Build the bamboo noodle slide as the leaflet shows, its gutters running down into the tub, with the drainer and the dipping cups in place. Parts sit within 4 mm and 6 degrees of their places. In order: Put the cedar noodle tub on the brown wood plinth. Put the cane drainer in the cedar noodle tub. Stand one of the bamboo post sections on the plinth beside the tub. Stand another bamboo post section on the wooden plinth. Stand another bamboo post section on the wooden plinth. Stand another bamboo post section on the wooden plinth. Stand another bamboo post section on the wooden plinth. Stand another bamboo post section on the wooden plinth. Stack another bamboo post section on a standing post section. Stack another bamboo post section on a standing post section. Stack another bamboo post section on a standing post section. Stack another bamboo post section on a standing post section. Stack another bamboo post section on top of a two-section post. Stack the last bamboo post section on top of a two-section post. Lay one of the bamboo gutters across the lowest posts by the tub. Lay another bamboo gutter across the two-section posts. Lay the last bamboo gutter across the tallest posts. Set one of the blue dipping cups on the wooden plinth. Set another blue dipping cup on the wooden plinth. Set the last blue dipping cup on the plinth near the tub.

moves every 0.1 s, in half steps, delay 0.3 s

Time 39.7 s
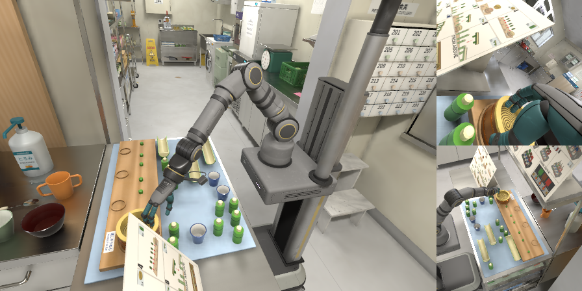C533 R467637360489598486438482424048t513509604i518569605m503570605e527551440

R523512477
R510508488
hold
hold
hold
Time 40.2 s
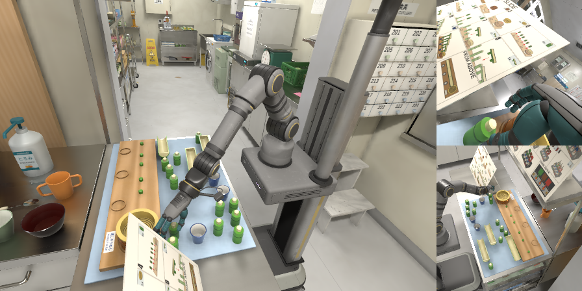C533 R475639351483597481436474428048t513509604i518569605m503570605e539548423

hold
R502510502
R502522502
R502536502
R500542502t500504500i500497500m500498500
R500544500t500506500i500495500m500495500
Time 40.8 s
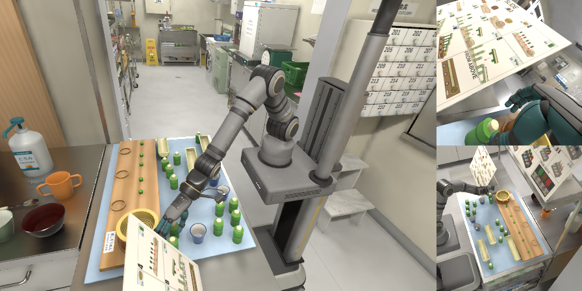C533 R476640351483597481436474428048t513509604i518569605m503570605e540549421

R500538500
R500528502500500502500t500505500i500495500m500495500
R500518502t500504500i500495500m500496500
R500510502t500504500i500494500m500496500
Rt500504500i500494500m500496500
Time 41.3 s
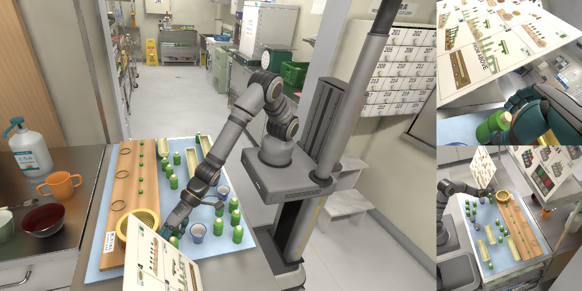C533 R476648351483597481436474428039t513513604i518565605m503566605e538552418

Rt500499500i500494500m500496500
Ri500499500m500496501
Rm500496500
Rm500495500
R500496502m500494500
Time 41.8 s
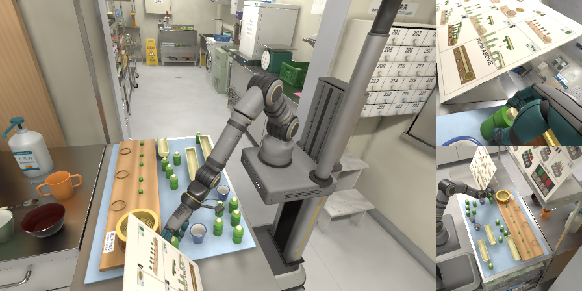C533 R476650351482596481436474428030t513517605i518559606m503560605e538554416

R500478502t500503500i499496499m500499500
R498456504t500508499i499494499m500500499
R490428510500504500500
R481408519500510498500t500509499m500499499
R465394535500518498500t501509498i500494498m500498499
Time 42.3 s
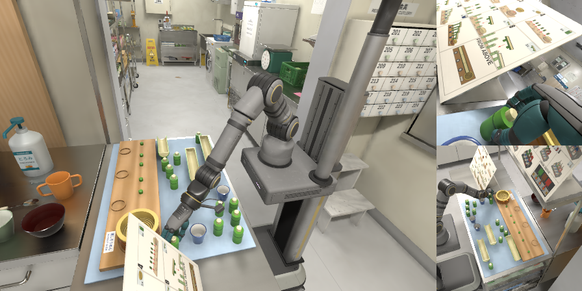C533 R476649351482597481436474428029t513515605i518558606m503555606e538553416

R446390552500524498500t501510498
R429398567502528498500t501511498i500492498m501496499
R417412581502530498500
R406434590502532498500
R400456596502532498500
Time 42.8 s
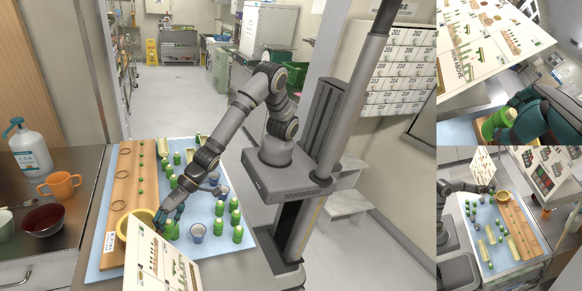C533 R472633355481597482430474433027t512517604i518557605m503556605e542546424

R400494594502532498500
R406530588502532498500
R425566569500530498500
R448586548500526498500t501512498i499492498
R469588527500522498500t502514497i499491498
